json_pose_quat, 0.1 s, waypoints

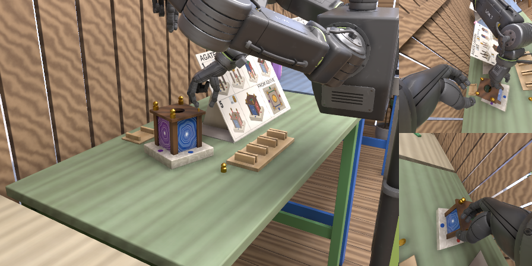R 417 113 171, 4 1 -100, 91 42 4, 27, tips 12 20 104, 20 59 105, 5 59 105, -8 33 55, -18 33 50. L 460 198 383, 0 0 -100, -45 89 0, 27, tips 12 -20 105, 20 -59 106, 5 -59 105, -8 -33 55, -18 -33 50. Base. Camera -65 1072 502, 43 -83 -36, -89 -46 -1
{"right": {"position": [0.417, 0.113, 0.171], "rotation": [0.014, 0.539, 0.842, 0.015], "gripper": 0.027, "thumb": [0.012, 0.020, 0.104], "index": [0.020, 0.059, 0.105], "middle": [0.005, 0.059, 0.105], "ring": [-0.008, 0.033, 0.055], "little": [-0.018, 0.033, 0.050]}, "left": {"position": [0.460, 0.198, 0.383], "rotation": [0.001, 0.233, -0.973, 0.001], "gripper": 0.027, "thumb": [0.012, -0.020, 0.105], "index": [0.020, -0.059, 0.106], "middle": [0.005, -0.059, 0.105], "ring": [-0.008, -0.033, 0.055], "little": [-0.018, -0.033, 0.050]}, "base": [0.000, 0.000, 0.000]}

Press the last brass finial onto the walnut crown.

{"right": {"position": [0.367, 0.144, 0.151], "rotation": [0.008, 0.455, 0.890, 0.008], "middle": [0.006, 0.059, 0.105], "ring": [-0.008, 0.034, 0.055]}, "left": {"position": [0.460, 0.199, 0.383], "rotation": [0.001, 0.232, -0.973, 0.002], "gripper": 0.028, "thumb": [0.013, -0.020, 0.105], "index": [0.020, -0.060, 0.105]}}
